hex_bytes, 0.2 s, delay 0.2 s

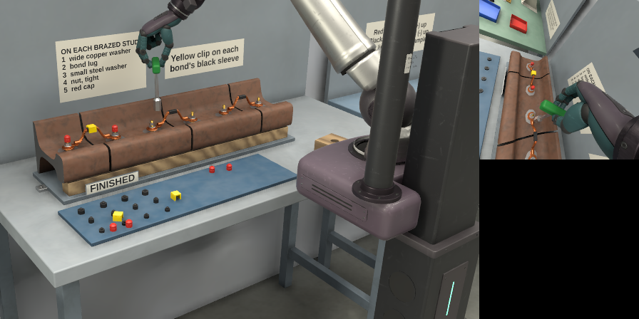R -197 462 1609, 0 100 1, -100 0 -8, 14, tips 13 33 123, 23 61 125, 5 62 125, -10 43 56, -22 42 51. Base. Camera 1539, 2 41 91, 100 -4 0

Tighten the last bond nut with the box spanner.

81081F8827ED7FA752FFF800800800800800800800800800800800800800800800800800800
